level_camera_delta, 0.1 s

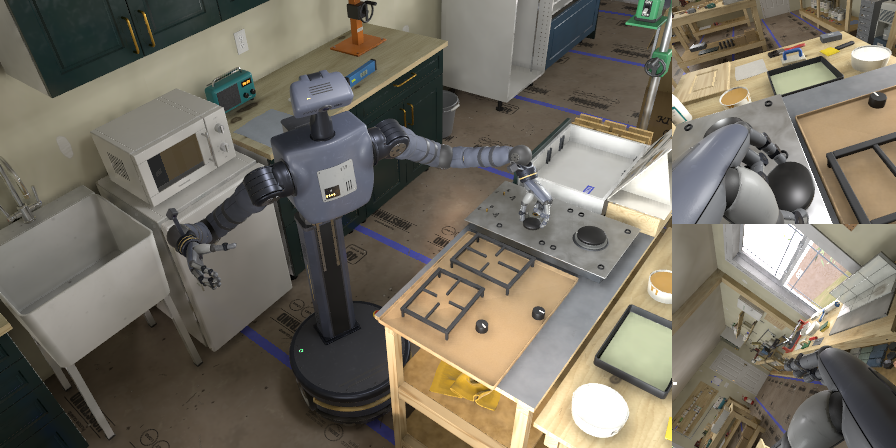R -412 1010 1113, 96 -7 -26, -26 1 -97, 96, tips 15 -12 123, 21 106 124, 4 106 125, -13 107 122, -28 104 102. L 516 1289 1490, -26 91 -33, -78 0 63, 36, tips 15 -12 124, 15 -81 125, 6 -45 63, -10 -42 56, -22 -41 51. Base. Camera 2269, -7 63 77, 99 11 0

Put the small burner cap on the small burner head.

R500500500 L514501539500483501485t501488499i502512499m500501500r500501501l500500500 B500500500
